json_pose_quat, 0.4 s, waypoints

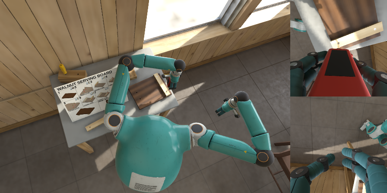R 278 -414 235, 0 0 -100, -62 78 -1, 13, tips 0 -16 145, 12 14 146, -12 14 146. L 440 -83 188, 1 -1 -100, 98 21 0, 35, tips 0 26 145, 12 -26 146, -12 -26 146. Base. Camera -177 120 1359, 39 -3 -92, 14 -99 9
{"right": {"position": [0.278, -0.414, 0.235], "rotation": [0.001, -0.331, 0.944, -0.003], "gripper": 0.013, "thumb": [0.000, -0.016, 0.145], "index": [0.012, 0.014, 0.146], "middle": [-0.012, 0.014, 0.146]}, "left": {"position": [0.440, -0.083, 0.188], "rotation": [0.005, 0.630, 0.777, -0.001], "gripper": 0.035, "thumb": [0.000, 0.026, 0.145], "index": [0.012, -0.026, 0.146], "middle": [-0.012, -0.026, 0.146]}, "base": [0.000, 0.000, 0.000]}

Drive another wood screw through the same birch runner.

{"right": {"index": [0.012, 0.014, 0.147], "middle": [-0.012, 0.014, 0.147]}, "left": {"position": [0.440, -0.082, 0.175], "rotation": [0.004, 0.631, 0.776, -0.001], "gripper": 0.020, "thumb": [0.000, -0.007, 0.129], "index": [0.012, 0.000, 0.137], "middle": [-0.012, 0.000, 0.137]}}
